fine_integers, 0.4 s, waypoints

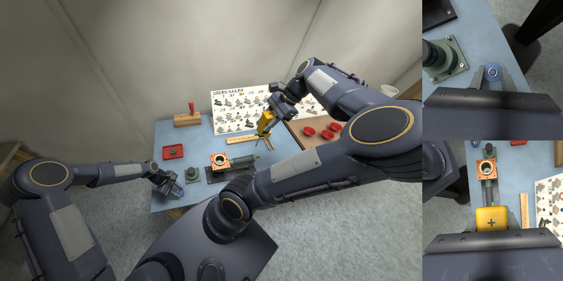R 192 -478 1165, 20 36 -91, 87 -49 -1, 42. L 313 -72 835, -43 -25 -87, -51 86 0, 33. Base. Head -41 53. Camera 28 -50 1589, 46 -39 -80, -65 -76 0
19218,-47765,116535,-24801,-14532,-5311,4183,31275,-7162,83544,6965,-25370,1827,3278,0,0,0,-7069,9252

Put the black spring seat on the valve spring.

19199,-47784,116624,-24801,-14533,-5316,3184,32255,-7172,86004,7365,-25276,1921,3578,5,0,-2,-7066,9251
